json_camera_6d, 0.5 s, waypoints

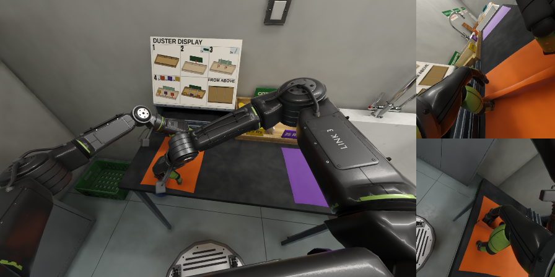R -136 154 535, 15 68 72, -93 -14 33, 50, tips 15 14 124, 23 78 126, 7 80 125, -10 41 66, -21 40 59. L -102 12 665, 21 50 84, -97 17 14, 46, tips 16 -18 124, 24 -79 126, 6 -80 125, -10 -40 66, -22 -40 59. Base. Head -8 47. Camera 508, 0 -68 -73
{"right": {"position": [-0.136, 0.154, 0.535], "rotation": [-0.329, 0.717, -0.615, -0.932, -0.142, 0.332], "gripper": 0.050, "thumb": [0.015, 0.014, 0.124], "index": [0.023, 0.078, 0.126], "middle": [0.007, 0.080, 0.125], "ring": [-0.010, 0.041, 0.066], "little": [-0.021, 0.040, 0.059]}, "left": {"position": [-0.102, 0.012, 0.665], "rotation": [0.069, 0.847, -0.527, -0.975, 0.170, 0.145], "gripper": 0.046, "thumb": [0.016, -0.018, 0.124], "index": [0.024, -0.079, 0.126], "middle": [0.006, -0.080, 0.125], "ring": [-0.010, -0.040, 0.066], "little": [-0.022, -0.040, 0.059]}, "base": [0.000, 0.000, 0.000], "head": [-0.140, 0.819]}

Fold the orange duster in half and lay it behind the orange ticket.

{"right": {"position": [-0.135, 0.154, 0.535], "rotation": [-0.335, 0.718, -0.610, -0.935, -0.173, 0.310], "gripper": 0.036, "thumb": [0.015, 0.022, 0.124], "index": [0.023, 0.069, 0.125], "middle": [0.007, 0.073, 0.125], "ring": [-0.010, 0.041, 0.066], "little": [-0.022, 0.040, 0.059]}, "left": {"position": [-0.103, 0.011, 0.663], "rotation": [0.070, 0.842, -0.534, -0.982, 0.151, 0.110], "gripper": 0.032, "thumb": [0.015, -0.024, 0.124], "index": [0.024, -0.068, 0.126], "middle": [0.006, -0.071, 0.125], "ring": [-0.010, -0.040, 0.066], "little": [-0.022, -0.040, 0.059]}, "base": [0.000, 0.001, 0.000], "head": [-0.140, 0.819]}
